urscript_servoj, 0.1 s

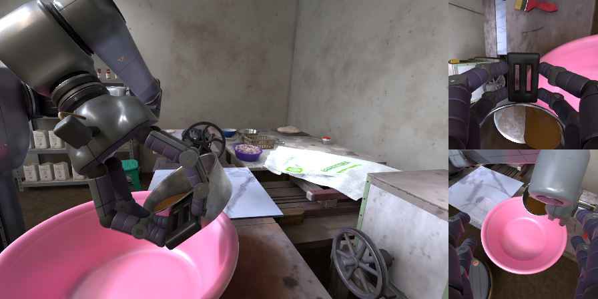R joints 68 52 -32 121 105 -76 82, 584 -42 1150, 25 78 -58, 96 -27 4, 151, tips 22 -87 176, 22 87 176, -22 87 176, -22 -87 176. L joints 89 25 -71 75 -134 94 -98, 810 98 973, 57 28 -78, -57 -55 -61, 40, tips 22 29 175, 22 -31 175, -22 -30 176, -22 30 176. Torso joints 481. Camera 1009 -94 1136, -54 80 -26, 83 56 3
servoj([1.1807, 0.9028, -0.5636, 2.1113, 1.8305, -1.3342, 1.4230]) # right
rq_move(0) # right
set_thumb([0.022, -0.087, 0.176]) # right
set_index([0.022, 0.087, 0.176]) # right
set_middle([-0.022, 0.087, 0.176]) # right
set_ring([-0.022, -0.087, 0.176]) # right
servoj([1.5549, 0.4316, -1.2451, 1.3057, -2.3315, 1.6485, -1.7087]) # left
rq_move(187) # left
set_thumb([0.022, 0.029, 0.175]) # left
set_index([0.022, -0.031, 0.175]) # left
set_middle([-0.022, -0.030, 0.176]) # left
set_ring([-0.022, 0.030, 0.176]) # left
set_torso([0.481])

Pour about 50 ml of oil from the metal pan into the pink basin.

servoj([1.1802, 0.9040, -0.5627, 2.1128, 1.8310, -1.3338, 1.4233]) # right
servoj([1.5613, 0.4252, -1.2511, 1.3022, -2.3359, 1.6594, -1.7146]) # left
rq_move(212) # left
set_thumb([0.022, -0.003, 0.161]) # left
set_index([0.022, 0.016, 0.153]) # left
set_middle([-0.022, 0.017, 0.152]) # left
set_ring([-0.022, -0.016, 0.152]) # left
